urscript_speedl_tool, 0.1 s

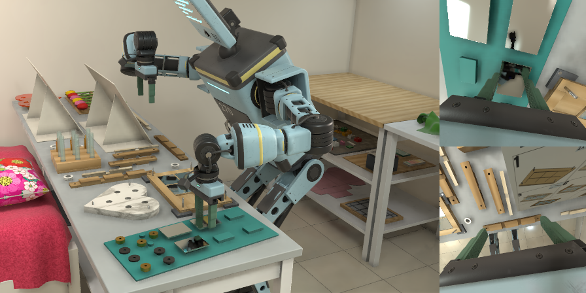R -263 514 1963, 0 100 0, -46 0 89, 110. L -19 700 1340, 0 100 1, -55 0 83, 55. Base. Camera 727, 1 34 94, 100 -3 0

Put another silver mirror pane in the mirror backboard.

speedl(in_tool([0.000, 0.000, 0.000, 0.00, 0.00, 0.00]), a=5) # right
rq_move(0) # right
speedl(in_tool([0.001, 0.000, -0.045, 0.00, 0.00, 0.00]), a=5) # left
rq_move(151) # left
set_base([0.000, 0.000, 0.00])
